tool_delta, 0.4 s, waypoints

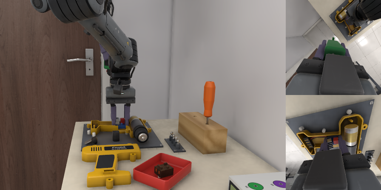R -71 272 882, 0 100 0, 98 0 18, 33. L -118 57 1046, 24 95 -22, -64 -1 -77, 46. Base. Camera 297, 0 19 98, 100 -2 0

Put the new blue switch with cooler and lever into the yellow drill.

R500500500501500498513 L500500499500500500491 B500500500
